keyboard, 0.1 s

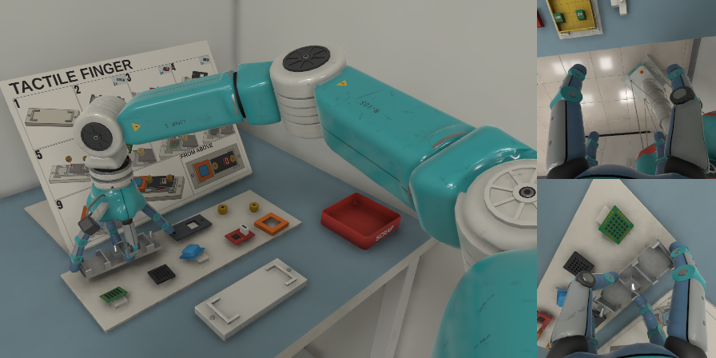R -213 496 604, 0 100 0, -62 0 79, 33, tips 0 -23 122, 76 0 122, 0 24 123, -82 0 119. L -194 276 114, 0 100 0, 14 0 99, 126, tips 0 73 123, 73 0 123, 0 -73 123, -73 0 123. Camera 536, 2 51 86, 100 -4 0

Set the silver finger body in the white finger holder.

R> d17 r6 s5 x15
